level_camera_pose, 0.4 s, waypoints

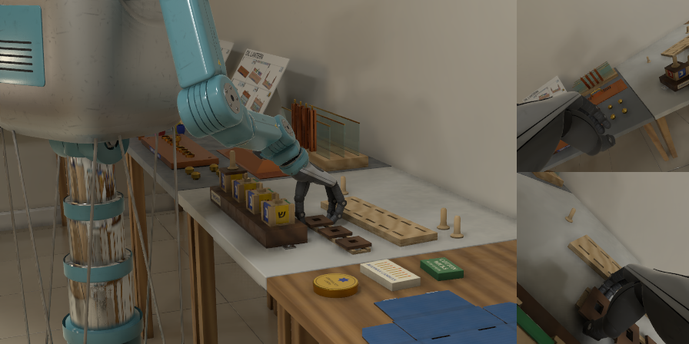R 113 534 1780, 0 100 0, 93 0 38, 51, tips 15 10 125, 21 75 126, 4 75 125. L -373 336 2196, 12 99 -9, -85 5 -52, 12, tips 15 -33 124, 21 -60 126, 4 -61 125. Base. Camera 553, -1 23 97, 100 3 0
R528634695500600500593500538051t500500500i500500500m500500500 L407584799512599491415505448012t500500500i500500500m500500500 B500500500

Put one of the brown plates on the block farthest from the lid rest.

R524618698500600500593500537035t501516498i499490498m500493498 Lt500501500i500499500
